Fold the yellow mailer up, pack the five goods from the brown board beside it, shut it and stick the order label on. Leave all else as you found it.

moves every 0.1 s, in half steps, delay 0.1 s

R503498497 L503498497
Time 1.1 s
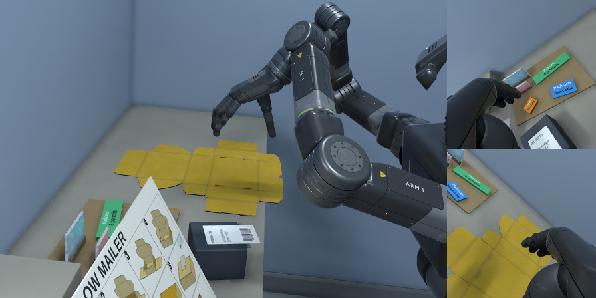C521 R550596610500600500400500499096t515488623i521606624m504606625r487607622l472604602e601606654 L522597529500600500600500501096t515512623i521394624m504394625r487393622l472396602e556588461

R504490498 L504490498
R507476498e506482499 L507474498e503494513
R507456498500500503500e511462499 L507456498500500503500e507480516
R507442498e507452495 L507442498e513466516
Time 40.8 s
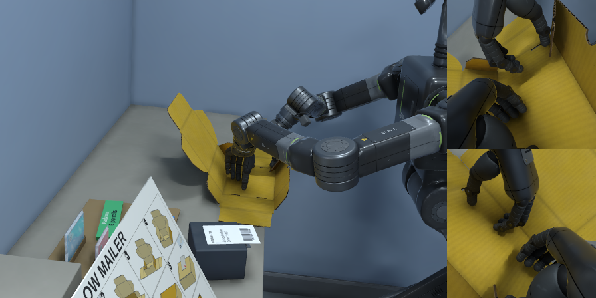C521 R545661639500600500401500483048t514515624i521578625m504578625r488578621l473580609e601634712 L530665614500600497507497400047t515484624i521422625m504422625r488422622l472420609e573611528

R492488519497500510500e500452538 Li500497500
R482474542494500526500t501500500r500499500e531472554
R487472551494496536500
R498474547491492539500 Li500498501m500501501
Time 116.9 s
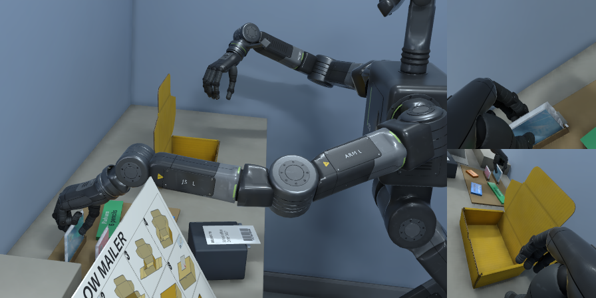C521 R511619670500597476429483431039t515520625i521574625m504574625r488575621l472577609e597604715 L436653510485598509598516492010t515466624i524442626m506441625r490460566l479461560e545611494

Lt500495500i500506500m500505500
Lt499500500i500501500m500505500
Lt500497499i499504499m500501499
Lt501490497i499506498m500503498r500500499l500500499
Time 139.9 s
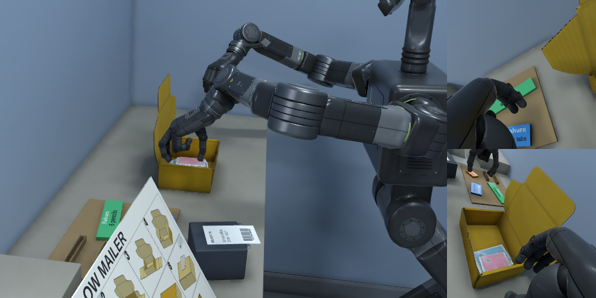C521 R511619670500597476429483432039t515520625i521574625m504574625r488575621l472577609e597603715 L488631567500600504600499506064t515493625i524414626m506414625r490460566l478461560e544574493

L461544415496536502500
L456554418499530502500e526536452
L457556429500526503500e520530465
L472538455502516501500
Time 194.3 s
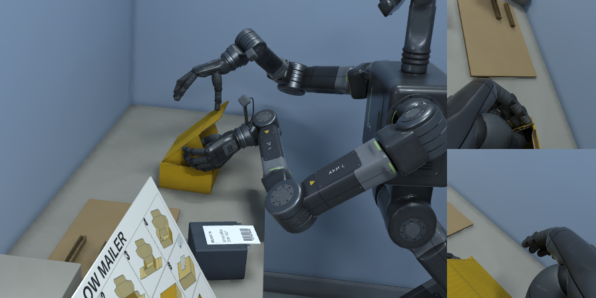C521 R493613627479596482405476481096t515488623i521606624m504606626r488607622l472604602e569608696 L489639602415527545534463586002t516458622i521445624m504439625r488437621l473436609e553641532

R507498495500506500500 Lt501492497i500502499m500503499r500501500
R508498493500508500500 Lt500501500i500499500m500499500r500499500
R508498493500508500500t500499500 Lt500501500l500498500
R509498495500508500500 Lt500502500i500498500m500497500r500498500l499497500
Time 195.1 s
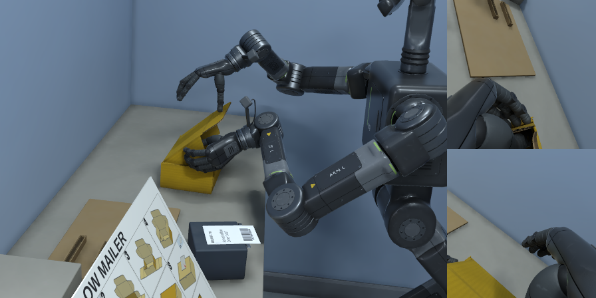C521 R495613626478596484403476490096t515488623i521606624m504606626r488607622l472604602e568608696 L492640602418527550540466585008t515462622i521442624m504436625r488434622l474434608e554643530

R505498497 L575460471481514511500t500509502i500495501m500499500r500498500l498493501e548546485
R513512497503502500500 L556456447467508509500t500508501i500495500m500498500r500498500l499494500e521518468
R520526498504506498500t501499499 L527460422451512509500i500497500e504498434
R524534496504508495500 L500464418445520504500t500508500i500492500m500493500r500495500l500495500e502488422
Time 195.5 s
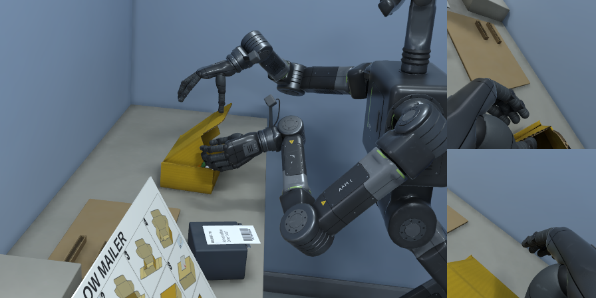C521 R496615626478596485403476490096t515488623i521606624m504606626r488607622l472604602e568608696 L504633594421531553551485584029t515475624i521432625m504431625r488427622l472424609e562651523

R525534495504508495500 L483470435447530496500t500502500i500498500m500498500r500500499l501500500e494476425
R524534496504506495500t501500500 L467478471455540482500t500507500i500494500m500494500r500495500l500496500e473456442
R524536499507506495500t501501500 L456482498460546470500t500503500i500498500m500498500r500499500l500499500e456440459
R521536499507508495500t501502501 L450484514463550463500t500508500i500492500m500492500r500493500l500495500e448432478
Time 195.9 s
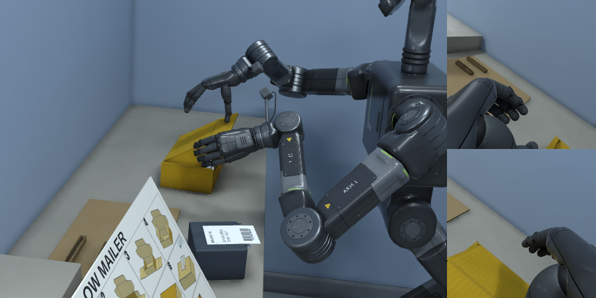C521 R501622626481597488402480495096t515488622i521606624m504606626r488607622l472604602e570611696 L500629584437554556570508571041t515481624i521425625m504425625r487423621l473420609e560646509

R518538499505510494500t501503501 L448486517465550461500t500502500i500498500m500498500r500499500l500499500e445426492
R517540498505510494500 L448488517465550461500t500507500i500493500m500494500r500494500l500494500
R516538500505508494500 L448488520465550461500t500502500i500498500m500499500r500498500l500498500
R516538500505508494500 L453494523465550461500t500507500i500493500m500493500r500493500l500493500
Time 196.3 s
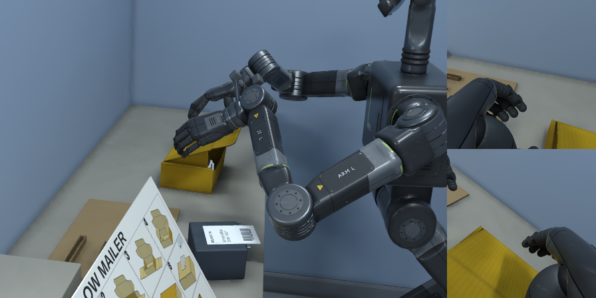C521 R504630626485599493401485500096t516491623i521606624m504606626r488607622l472604602e570613696 L491628587475580554591501541053t515487624i521419625m504419625r487419622l472415609e549632506

R513538500506510492500t501501500 L456500526466552462500t500502500i500499500m500498500r500498500l500499500
R511540499506510492500 L461512533474556471500t500507500i500494500m500493500r500494500l501497500
R510540500505508494500 L463524539485562483500t500502500i500499500m500499500r500499500l501500500
R510540500505508494500 L471544546496568492500t500507500i500493500m500493500r500493500l500493498
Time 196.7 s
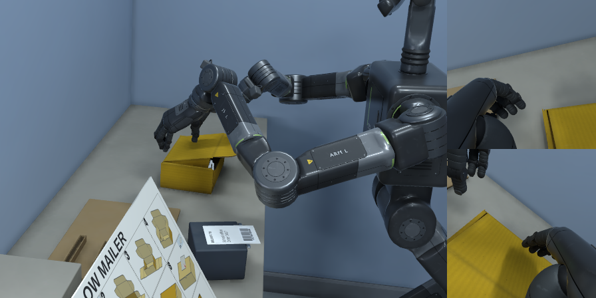C521 R507638626490599498401490506096t516492623i521606624m504606626r488607622l472604602e569616694 L483630593513592538599484506063t515492624i521415625m504414625r487413622l473414610e541618514

R507538501505508494500 L480556550504572498500t500502500i500498500m500499500r500498500l499495499
R506524499t500499500 L484564554508572499500t500507500i500493500m500493500r500493500l499493497
L488562552508566499500t500510500i500490500m500490500r500490500l499492496
Rt499500500 L494542536504544501500t500512500i499491501m500487500r500490500l499490495
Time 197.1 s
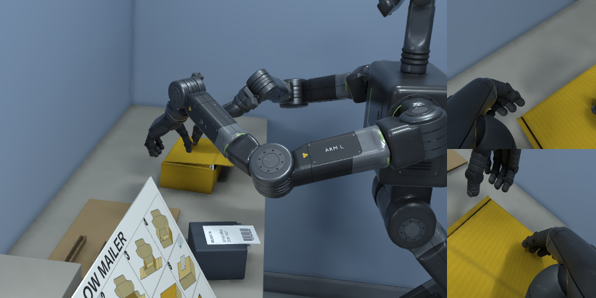C521 R508644627493600500401493510096t516493623i521606624m504606626r488607622l472604602e570619693 L479641603532590529589482458074t515497624i521409626m504409625r487408622l473407608e539617524

Lt500509500r500492500l500495498
L502502501i500496500r500496500
hold
Ll500499499
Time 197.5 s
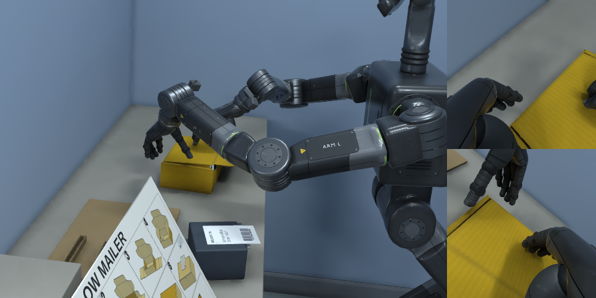C521 R508644627493600500401493510096t516493623i521606624m504606626r488607622l472604602e570619693 L479645606535590525583483446095t515509624i521400626m504398625r487398622l472400604e539616530

hold
hold
Ll500500501
Ll500502501
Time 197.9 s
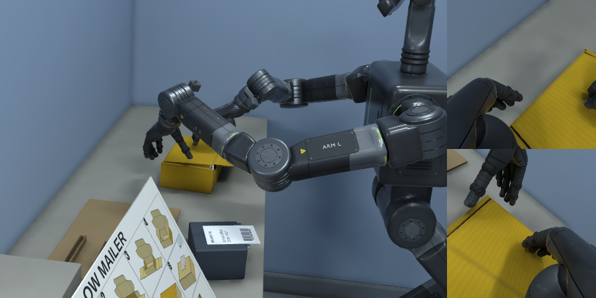C521 R508645627493600500401493510096t516492623i521606624m504606626r488607622l472604602e570619693 L479645606535590526583483447095t515509624i521400626m504398625r487398622l472398603e539616530

L507510501l500501501
R501500498502500501500 L512524504500502500500l500499500
R504510498502502507500e505500504 L513536506
R507522498503502513500 L513536503
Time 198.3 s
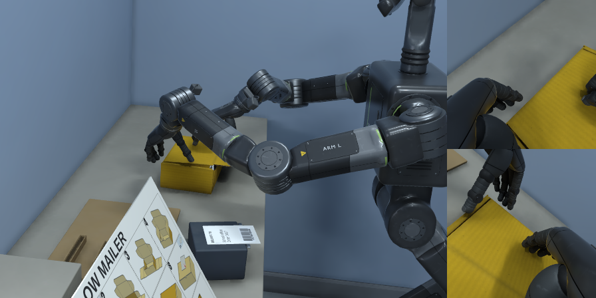C521 R508645627493600501401493510096t516492623i521606624m504606626r488607622l472604602e570619693 L480648607535590525582483446095t515509624i521400626m504398625r487397622l473400605e539618530

R508528499502502520500 L510526500
R510528498502500523500
R508528499503500528500
R506530499505500532500 L504510498500500500500
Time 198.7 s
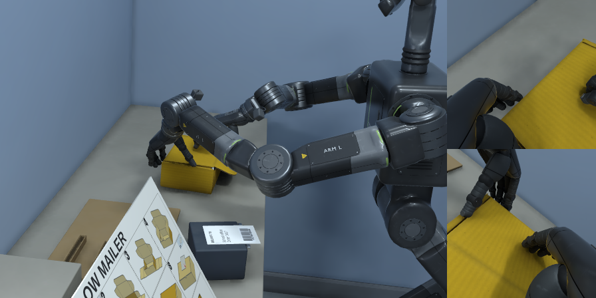C521 R509649627480598502403480511096t515493623i521606624m504606626r488607622l472604602e573622694 L481651607536590525582482446096t517511624i521400626m504398625r487397622l473400605e540620530

R506530499505500535500 Lt497497501
R506526499504500537500
R513520497503500531500t501501500 Lt497496501
R523514498502500523500 Lt497496501
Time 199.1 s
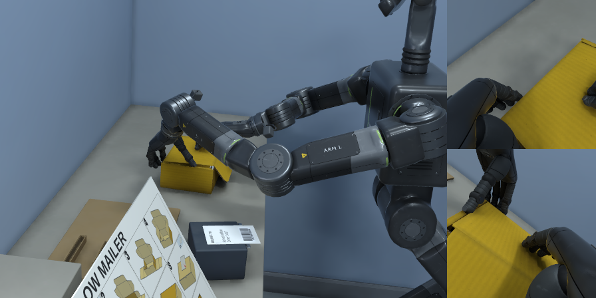C521 R509653627458591505410458510096t515491623i521606624m504607625r488607622l472604602e579628696 L481651607537590525582481446096t517511624i521400626m504398625r487397622l473400605e540620531

R529508495503500518500
R531506494502500517500m500498500 Lt496495501
R522504495
R510500498501500506500t500500501 Lt496494501
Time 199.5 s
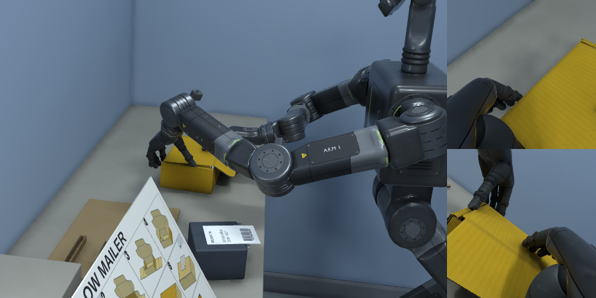C521 R514655626448585506415447510096t516491623i521606624m504607625r488607622l472604602e584632697 L481652607537590525582481446096t516511624i521400626m504398625r487397622l473400605e540620531

Rt500497500m500498500e496496502 L504508498
hold
Rm500498500 Lt496493502
hold
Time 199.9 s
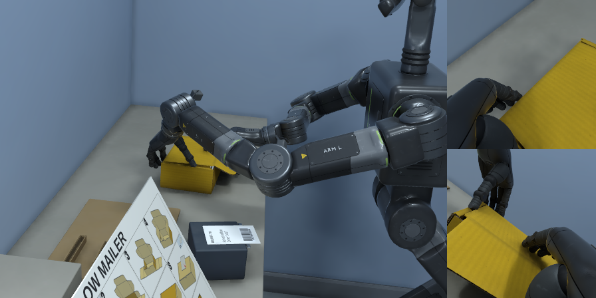C521 R514655626447584506416446510096t516489623i521606624m504607625r488607622l472604602e584632697 L481652607537590525582481446096t516510623i521400626m504398625r487397622l473400604e540620531

Rt499499500
Lt495492502
Rm500498501
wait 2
Lt495492502
hold
Rm500499500
hold
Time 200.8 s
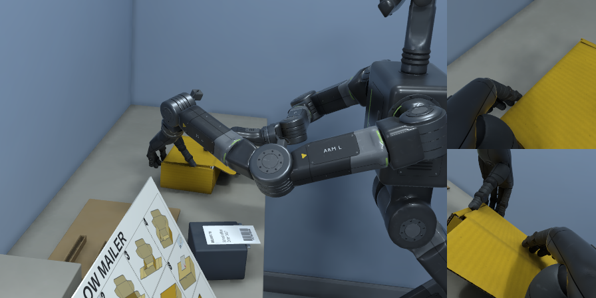C521 R514655626447584506416446509096t515488623i521606624m504606625r488607622l472604602e584632697 L481651607537590525582481446096t515509624i521400626m504398625r487397622l473400604e540620531

hold
Lt495491502
hold
R500496497
R490486500500500497500
R479472501499500494500
R472462503500502497500
R472460503500504500500t501503501m500501500
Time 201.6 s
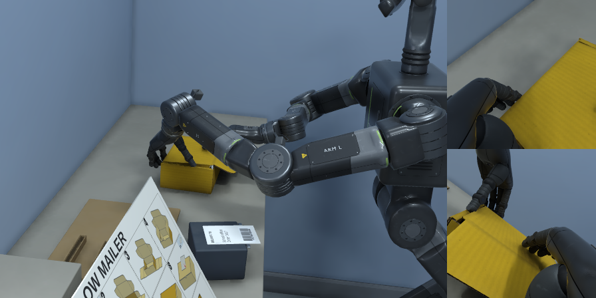C521 R513653627448585506415448510096t514485622i521606624m504605625r488607622l472604602e582631697 L481651607537590525582481446095t515509624i521399626m504398625r487397622l473400604e540620531

R471460505498506496500t502505502
R468460505499506489500t502506502 Lt497491502i500499500
R462462505498508480500t503507503
R459466506496508479500t502511504i500495502m500497500r500497500l500498501e461468484
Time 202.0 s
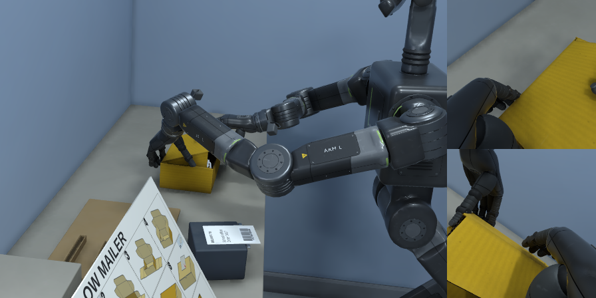C521 R508646628452587507413452512096t513483621i521606624m504606625r488607622l472604602e578627695 L481651607537590525582481446096t514509624i521397625m504398625r487397622l473400604e540620531

R462474505499508492500m500495500r500496500l500497502
R469484506502510510500i500493501m500499500r500498500l500499501 Lt498495501i501502501m500501500r500504500l500501501
R485496503505508525500t501506502i500497501m500499500r500494500l500497502 Lt499492502i501505502m500502500
R497498500507504536500t501517504i500492502m500496501l500496502 Lt499493502r500503500
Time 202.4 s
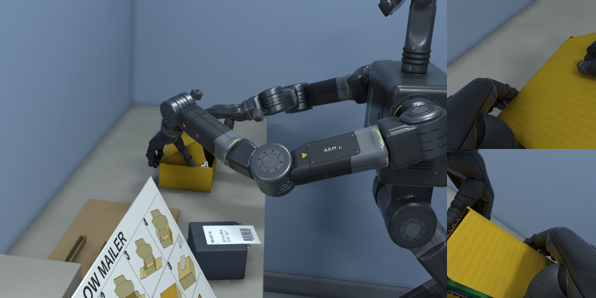C521 R501641629458590509412457517096t514488623i521602626m504604625r488604622l472602603e573623693 L481651607536590525582481446096t516508625i520393624m504398625r487398622l473400605e540619531

R504498498509502543500t501529504i499487503m500492501
R505498497509502540500t501532503i499484503m500492501
R503498497505502525500t501528501i499486501m500491500r500498500
R503496497501500511500t501521501i500482500m500493500r500495500
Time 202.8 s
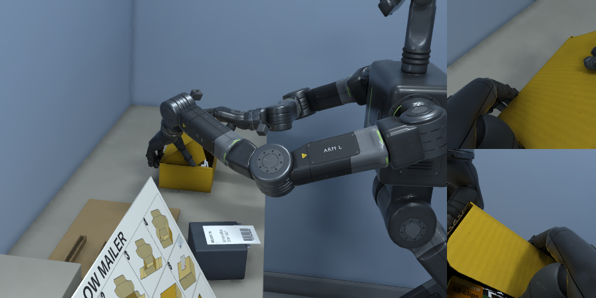C521 R500640629436576514426435516076t514505627i521595627m504597626r488599622l472599605e576629693 L481651607536590525582482446096t517508624i520394624m504399625r487401622l473401605e540620530

Rt502519499i500481499m500494499l500501499
Rt502517499i500482499m500493499
R503500497t501516499r500496500l500501500 Lt498493501
Rt500516497i500480499m500490499l500490505 Lt498494501i501503501
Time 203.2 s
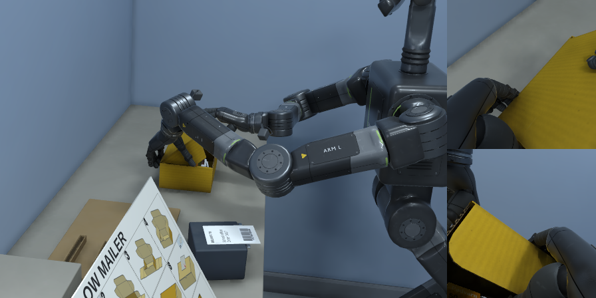C521 R500639629432572515430431516064t515514627i521592626m504595626r488596622l472600604e577629693 L481651607536590525582482446096t517508624i520395624m504400625r487401622l473401605e540620530

Ri500479499m500489499r500495500l501491504 Li501502501
R501502498501500496500t500515497l500501499 Lt498496501m500499500
R497504500499496489500t500510499i500487500m500495500l501499501e495486506 Lt498497501i500501500
R492506501495494483500t499502500i499493500m500498500 Lt498498501
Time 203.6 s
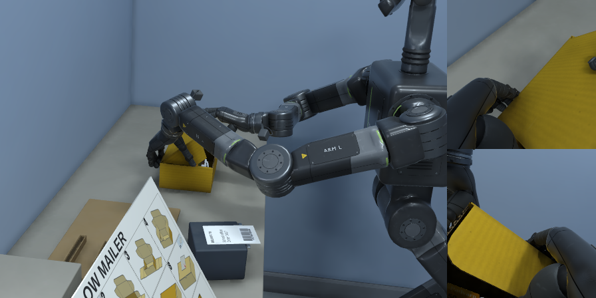C521 R500639629432572516430430515060t515515625i521589626m504592625r488593622l472597606e577629693 L481651607536590525582482446096t517509624i521395624m504400625r487401622l473401605e540620530

R487510503495494478500t499496501i500495500m500499500l501500500
R486512504496494476500t498493500i500497500m500500501r500499500l500504498
R485512506496494476500t499494500i500498500
R488510506495494478500t499497500m500499500r500501500l499503499 Li501500500
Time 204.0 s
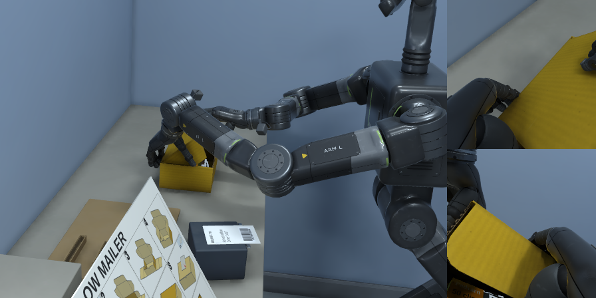C521 R499640629440579511422438513071t514506625i521591626m504593625r488594621l473599605e576626694 L481651607536590525582482446096t517509624i520395624m504399625r487401622l473401605e540620531

R489508507495494478500t500503501i500493501r500501500l499500500 Lt498498501m500499500
R492506507496496479500t500510501i500491501r500501500
R493506505498498477500t499519501i500487501m500496500r500501500l500499500
R493510505496500476500t499527500i500483501m500493501r500499500 Lt498494501i500502501m500501500
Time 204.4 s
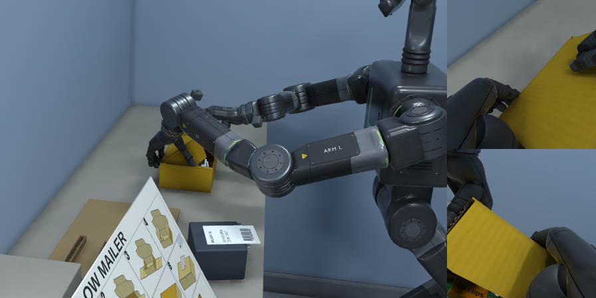C521 R497641629449586507415449511080t515499625i521594625m504595625r488596621l472600604e575623695 L481651607536590525582482446096t517509624i521395624m504398625r487401622l473401605e540620530

R493514505497502475500t499524500i500482501l500499500 Lt498494502
R495516503496502473500t501516500i499485501m500491500r500497501l500499501e485484496 Lt498493502i500503501
R496514502496500473500t501505500i499488501m500494500r500496501l499498501 Lt498493502
R499516502497500472500t501501500i499490501m500495500r500498501 Lt497492502i500504501m500501500
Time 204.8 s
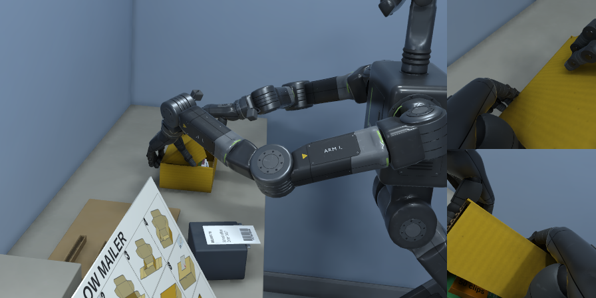C521 R496641630460591505409459512069t514511625i522594625m504595625r488596621l473596606e573621695 L481651607536590525582482446096t518508624i520395624m504399625r487401622l473401605e540620530

R502520501498500470500t501500500i499491501m500496501r500499500l499501500 Lt497494501r500501500l500501501
R503520503497502469500i500492501 Lt497495501i501503501
R504516501497502472500t500507501i500488501r500501500l500501500 Lt497496501i501502501
R504510501497500475500i500491500m500498500r500498500l500499500 Lt497496501
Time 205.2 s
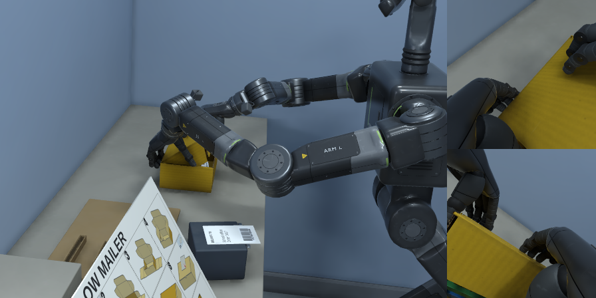C521 R497643630473596504404473513074t514504625i521592626m504594625r488595622l472597606e570619694 L481651607537590525582481446096t518509624i520395624m504400625r487402622l473402606e540620531

R504506501496500476500t500501500i500498500m500502500r500499500 Lt497496501i500502501m500499500
R504506501496500479500r500499500l500502499
R504504501t501503500i500498500m500498500r500499500l500494503 Lt498492502i500503501m501500500
R503504500501500493500t501506500i500496500
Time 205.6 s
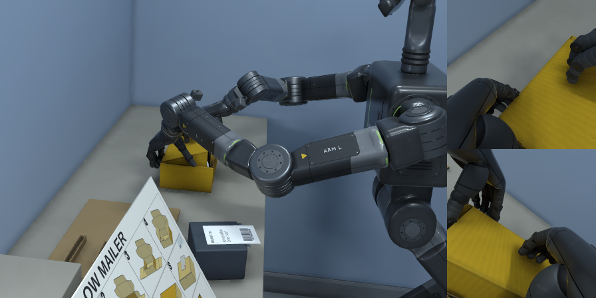C521 R498644630487599501402487513075t514502625i521590626m504594625r488594622l472596606e568617692 L481651607536590525582482446096t518510624i521395624m504399625r487402622l473403606e540620531

Rt501507500m500496500l500502499 Lm500501500
Rt501509500i500495500r500499500l500499500
Rt501510500i500493500m500494500r500498500l500499500
Rt501509500i500494500l500498501 Lt497494501
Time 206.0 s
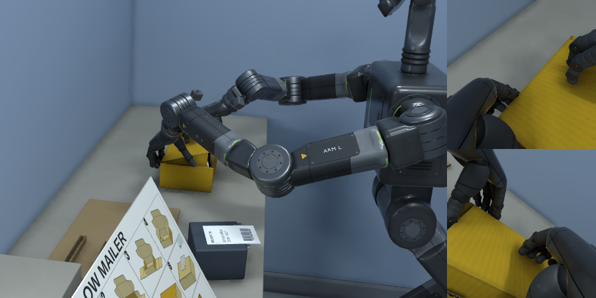C521 R498645630489599502401489513074t514503625i521590625m504595625r488593622l473593608e568617692 L481651607537590525582482446096t518509624i521395624m504400625r487402622l473403606e540620530

Rt501505500i500496500m500495500 L504506498t497493501
Rt501503500i500497500m500496500 L503476490500502503500t497490502i500504501m500501500
Rt501502500i500498500 L504438480502506504500
Rt501501500 L510420475502524510500i500505502r500501500
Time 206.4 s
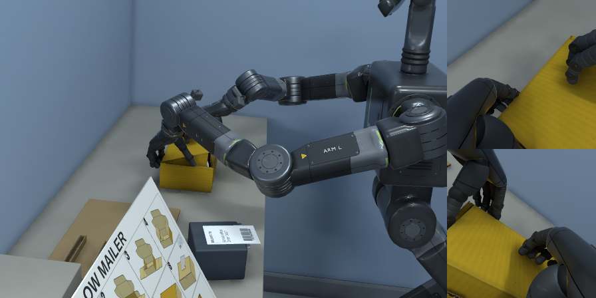C521 R498645630489599501401489513074t514503624i521590625m504594625r488591622l473590609e568617692 L481651607537590524582481446094t517506625i520395624m504400625r487402622l473403606e540620530

Rt501501500m500498500 L523430475502546517500t500496500i501505501m500502500r500502500l499500500
Ri500499500 L530448478501558521500t500496500i500503501m500502500e492476481
Rt501500500 L535456482501562521500t500507499i500499500m500501500r500501500l499501501
L539466496498562522500t500503499i500504500m500505500r500506500l500505502
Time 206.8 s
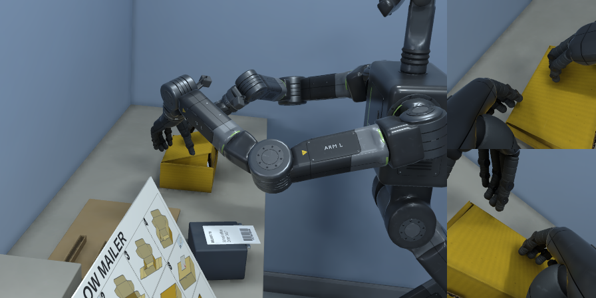C521 R498645630489599501401489513075t515502624i521590625m504594625r488591622l473591609e568617692 L484637602533593516567490426081t515498626i521401626m504402625r487403622l473405607e538615526

L542480508498560522500t500496499i500510500m500511500r500511500l500510502
Rm500496501 L544496528497560523500t500493499i500510499m500512500r500512500l500510502
L544514541494558523500t500493499i500508499m500512500r500512500l500511501
L538528539496542517500t500492499i500509499m500512500r500512500l500511500
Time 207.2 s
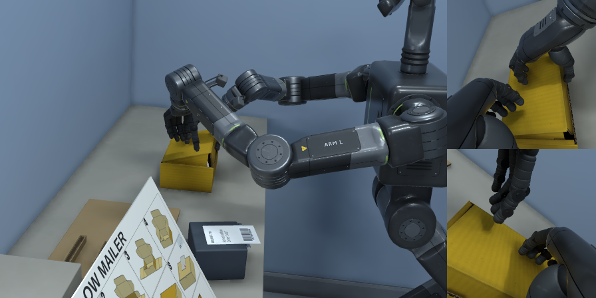C521 R498645630489599502401489513076t515501624i521590625m504594625r488591622l473591609e568617692 L492633603522598503531496405071t515496625i521409626m504411625r487413622l473414609e538612527

Rt500501500 L529542521497524510500t500490500i500512500m500512500r500512500l500510500
L522546505t500489500i500512500m500510500r500505500l500503500
R504500498 L516542500t500489500i500511500r500504500l500502500
R510464500 L511542496t500496500i500505500m500503500
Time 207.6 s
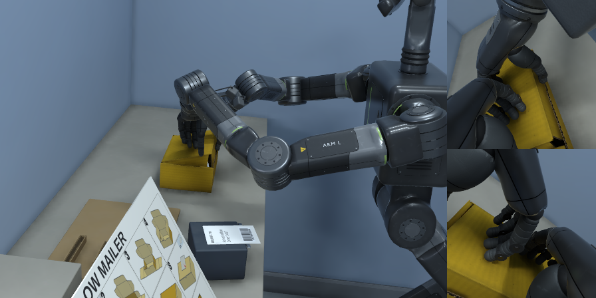C521 R498645630490599502401490513074t515501624i521589625m504592625r488591622l473591609e568617692 L498641608513599497511495401048t515486625i521421625m504425625r487426622l473425609e539616530

R517424501t500501500i500503500m500501500r500501500l500503499 L508542496t500496500i500505500
R525412523499492504500e512456530 L505528497i500501500m500502500
R529430550500482510500 Lt501491498i500504499m500503499
R532452578500474513500 L504506498500500500500t501488498i500506499m500503500
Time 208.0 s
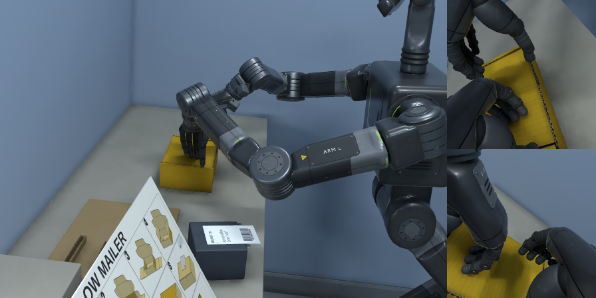C521 R501634631489599501401489511074t515502624i521591625m504591625r488592622l473593608e568612694 L499648608513599497511496401037t515480625i521428625m504428625r487428622l473426609e540620529

R534466592500468516500
R532472598499466517500 Lt499504501i500498501m500499501
R530474596499466517500 Lm500497502
R521480566498476512500 L502504494r500498500
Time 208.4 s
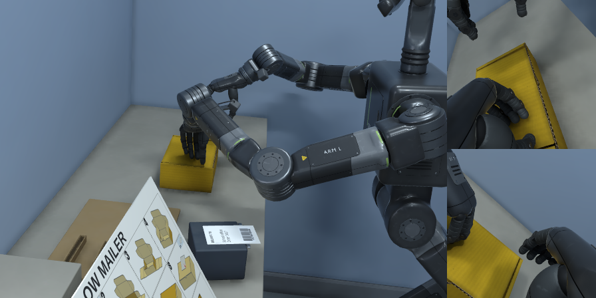C521 R507627649479598498403479491074t515502624i521592625m504592625r488592622l473594608e589607711 L499648609512599498511497401024t516470623i521433625m504431624r487429621l473426609e541621529

R510490529 Lm500496502
R502498501500498500500
Lm501496502
hold
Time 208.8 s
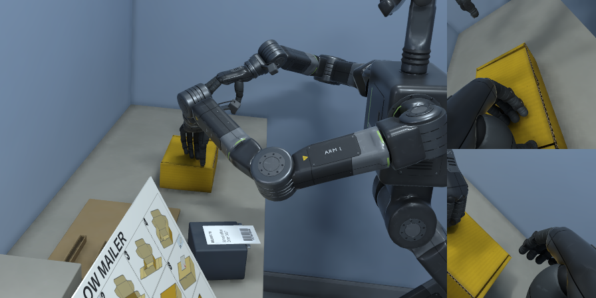C521 R509624658474597495405474481074t515502624i521592625m504592625r488592622l473594608e601602717 L499648608512599498511497401034t515478624i521429626m504429625r487427621l473426609e541621528

R486500491501494498500t500505500i500495500m500496500r500496500l500496501 L503492490r500501500
R448504476505476494500t500507501m500498500 L510458472m500496502
R412510457507458488500t500502500i500497500m500499500r500499500l500498501 L513434446502492504500m500497501r500500501
R393510447509450486500t500505500i500495500m500495500r500496500l500498501e383514438 L516442420509476515500m500501499r500499500e514506400
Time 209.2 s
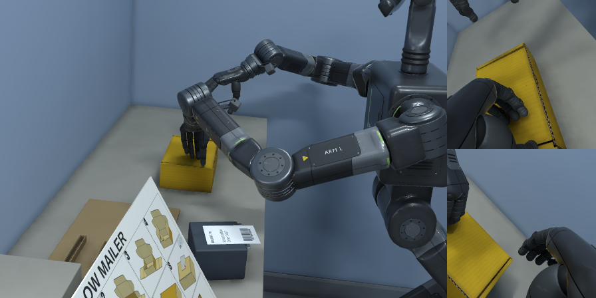C521 R505625656477597495406476475068t515505624i521588625m504589625r488589622l473590609e596604715 L500645606512599497511496401036t515478624i521429626m504426626r487428621l473426609e540620527

R393510444509450486500t500508500i500494501m500490500r500491500l500493501 L522472397514462521500t500501500i500499500l500499500
R396508447510452488500t500510500m500488500r500488500l500490500 L529488387515458525500
R401510448510452488500t500511500i500492500m500488500r500488500l500490500 L528494392515458525500
R410510455509456489500t500509500i500489500m500495500r500495500l499491499 L525496405514462524500
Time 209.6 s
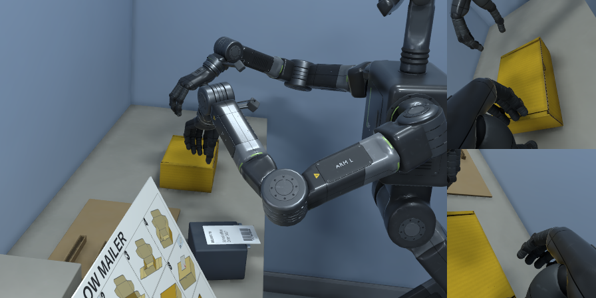C521 R484628646489599494419488443053t515513625i521582626m504581626r488581622l473583610e572606700 L503638588498600506532507406036t515478624i521428626m504427625r487427622l473425609e547625503

R418510462508462491500t500503500i500495500m500495500r500495500l500496500 L522496415514466521500
R442506473505472494500t500502500i500495500m500497500l500496500 L523496411514466521500t500501500i500499500r500499500l500499500
R473500486t500503499i500497499 L524498401514462524500i501500500r500500501l499500500
Rt500512498i499493499m500496499 L526498392514458527500i500499500m500499500r500499500l500499500
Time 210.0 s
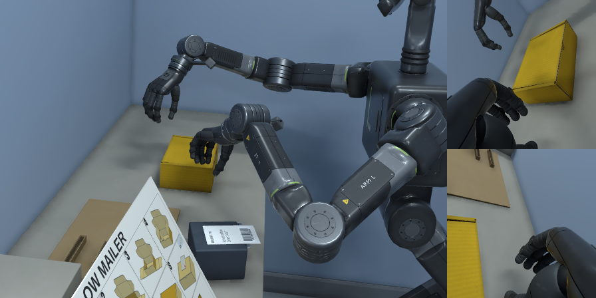C521 R468630638498600497437497423039t515520625i521574626m504573626r488574622l473576609e554601679 L506637570480597514553523418037t515479624i521427626m504427625r487427621l473425609e562631482

Rt500502500i500498500m500499500 L528498392514456527500m499500500
Rt500498501i500501501 L526498395515458525500t501501500m500499500
R502500501500500500500 L525500396515458525500m500499500
Ri500501500 L522500400513458526500t500502500i500499500r500499500l500499500
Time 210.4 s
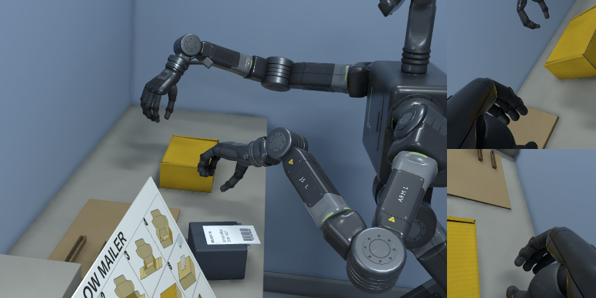C521 R467630637498600498438497422030t515525624i521570625m504571625r488573622l473574609e553601678 L510637548458590515568542440038t515479624i521427626m504427625r487426622l473424609e586631464

Rt500499500 L521500407513462526500t500501500
L520500411514462524500t500501500m500499500r500499500
L521500407514460524500
L521500401514458524500t500501500i500499500r500499500l500499500
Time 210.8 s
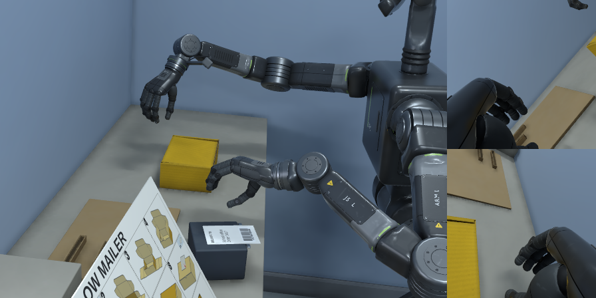C521 R467630637498600497438497422034t515522625i521571625m504571625r488573622l473574609e553601678 L514636529440579510572559464040t515481624i521426626m504426625r487425622l473423609e610629456

L521502394514456527500e628574565
L522502390514454527500t500501500m500499500r500499500
L522504390514452527500
L522504397515454525500
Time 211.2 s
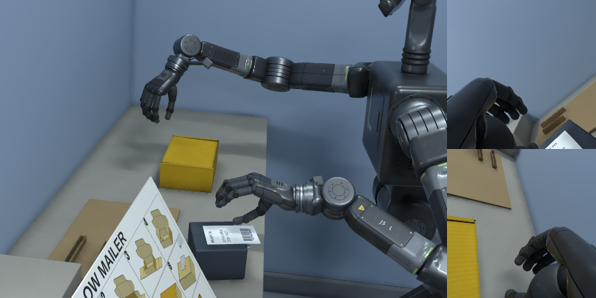C521 R467630637498600497438497422034t515522625i521571625m504571625r488573622l473574609e553601678 L518635508425566498566575491042t515481624i521425626m504425626r487424622l473422609e634642467

L514506432510470516500
hold
hold
hold
